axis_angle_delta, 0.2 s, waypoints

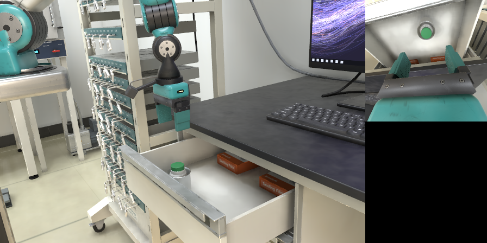R 529 -252 835, 0 0 -100, 0 100 0, 79. Camera 135 -956 1093, 49 82 -31, 84 -53 -8

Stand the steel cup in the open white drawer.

position: 0.1 -0.1 0.4; rotation: -0.21 0.70 0.68 0.2
